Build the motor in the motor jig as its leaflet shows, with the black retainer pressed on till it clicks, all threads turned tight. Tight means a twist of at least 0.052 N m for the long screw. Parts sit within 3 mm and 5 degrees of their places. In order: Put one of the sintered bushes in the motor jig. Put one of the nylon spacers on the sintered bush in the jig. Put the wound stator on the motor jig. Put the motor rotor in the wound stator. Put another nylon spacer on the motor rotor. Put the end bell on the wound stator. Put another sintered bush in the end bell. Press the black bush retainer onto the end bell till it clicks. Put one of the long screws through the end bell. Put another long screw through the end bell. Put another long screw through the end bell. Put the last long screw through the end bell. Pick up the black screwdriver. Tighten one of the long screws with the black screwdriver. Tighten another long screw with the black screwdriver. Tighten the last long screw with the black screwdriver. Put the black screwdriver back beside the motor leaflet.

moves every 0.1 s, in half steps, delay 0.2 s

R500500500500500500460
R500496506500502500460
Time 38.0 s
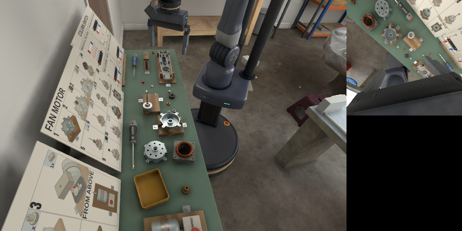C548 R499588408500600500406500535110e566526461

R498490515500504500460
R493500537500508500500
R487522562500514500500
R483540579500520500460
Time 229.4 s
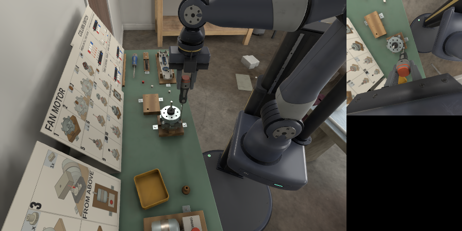C548 R514599370500600500598500518030e597526356

R507500507501382499500
R504500510500382500500
R502498511500382500500
R500498511501384499500
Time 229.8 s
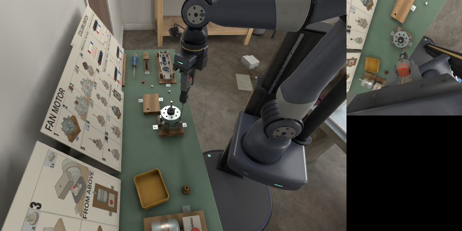C548 R516599372500600500548500588030e599526356

R497500511501384499500
R495500510500382500500
R494500508500382500500
R491500505500382500500
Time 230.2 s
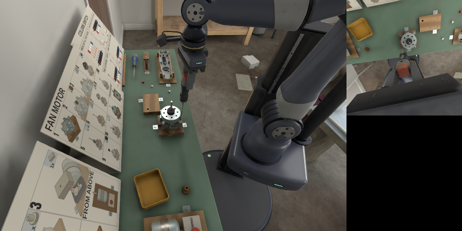C548 R516599374500600500462500592030e598526356

R488500505500384500500
R489498502500382500500
R489498500500384500500
R489500497500382500500
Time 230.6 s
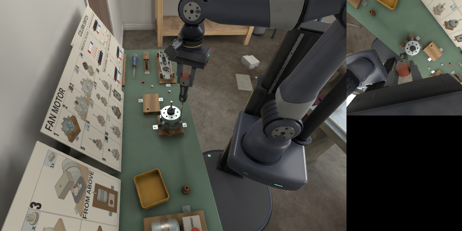C548 R514599376500600500404500527030e596526356

R489500494500386500500
R493500493499394501500
R496500493499414501500
R499502499501484501500
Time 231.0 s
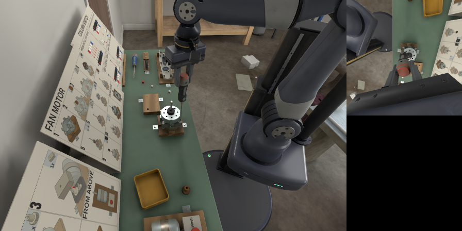C548 R512599375500600500418500442030e594526357

R504504504500558500500
R508504506500598500500
R510504505500612500500
R510504502500618500500
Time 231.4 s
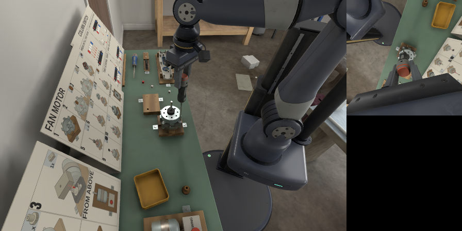C548 R512599375500600500427500431030e594526357

R511504500500618500500
R510504499500618500500
R510504496500618500500
R509504495500618500500
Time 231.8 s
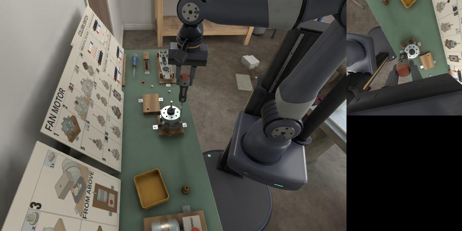C548 R515599376500600500403500523030e596526356

R506504492500616500500
R505504490500618500500
R503504489500620500500
R500504489500618500500
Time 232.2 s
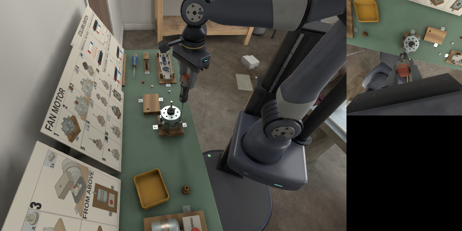C548 R516599374500600500456500590030e598526356

R498504489500618500500
R496504490500620500500
R495504491500618500500
R490504493500618500500
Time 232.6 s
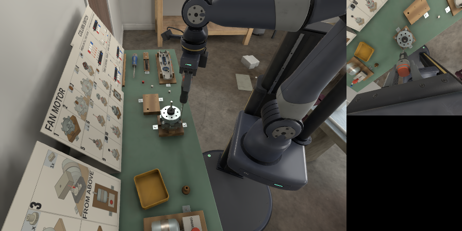C548 R516600372500600500534500594030e599526356

R489504494501618499500
R489504497500618500500
R489504500500620500500
R489504502500620500500
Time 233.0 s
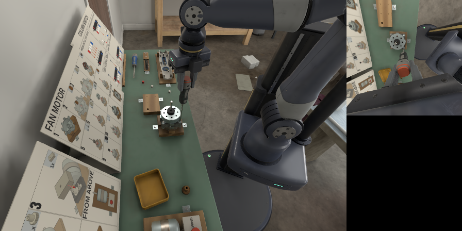C548 R514600370500600500597500523030e597526356

R490504504501620499500
R491504505501620499500
R493504507500616500500
R494502508500608500500
